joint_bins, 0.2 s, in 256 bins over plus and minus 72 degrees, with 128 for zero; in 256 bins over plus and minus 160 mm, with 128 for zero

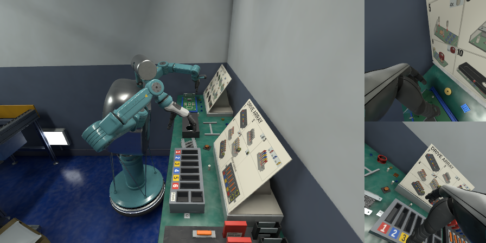R joints 84 119 -21 134 106 -88 46, 339 -419 241, 0 0 -100, 94 -35 0, 96, tips 15 -12 123, 21 106 124, 4 106 125. L joints 128 50 -109 86 76 -98 107, 611 390 84, -6 -13 -99, -27 -95 14, 43, tips 15 -4 125, 15 -81 125, 7 -44 74. Torso joints 134. Base. Camera 237 -1116 701, 13 85 -52, 99 -17 -3

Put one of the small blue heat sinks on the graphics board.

128 128 127 129 127 128 128 255 128 128 128 128 128 128 128 128 128 126 117 127 130 123 128 136 79 128 120 128 128 134 128 128 128 128 130 128 128 128
